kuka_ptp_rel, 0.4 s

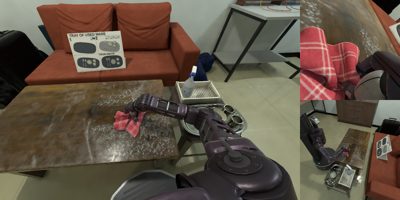R joints 39 39 -55 105 42 -60 18, 498 -79 16, 2 1 -100, 81 58 2, 0, tips 18 44 100, 17 56 106, 3 45 104, -10 44 102, -24 46 92. Torso joints 305. Base. Head -24 49. Camera 121 -33 573, 60 -27 -75, -41 -91 0

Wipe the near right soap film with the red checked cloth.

PTP_REL {A1 -5.57, A2 16.50, A3 3.35, A4 5.03, A5 11.01, A6 7.61, A7 -7.60}
